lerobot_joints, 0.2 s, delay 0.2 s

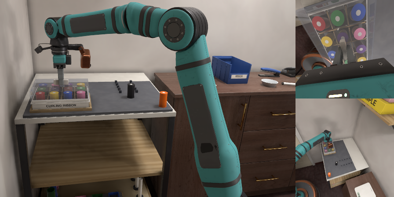R joints -28 16 84 0 79 133, 731 361 113, 0 0 -100, 97 -25 0, 13. Camera -419 592 481, 81 -47 -35, -48 -88 6
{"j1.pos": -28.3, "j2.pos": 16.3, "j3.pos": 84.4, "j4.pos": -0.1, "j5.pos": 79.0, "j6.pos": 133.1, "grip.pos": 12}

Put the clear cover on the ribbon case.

{"j1.pos": -28.4, "j2.pos": 16.4, "j3.pos": 85.3, "j4.pos": -0.1, "j5.pos": 78.1, "j6.pos": 133.1, "grip.pos": 0}
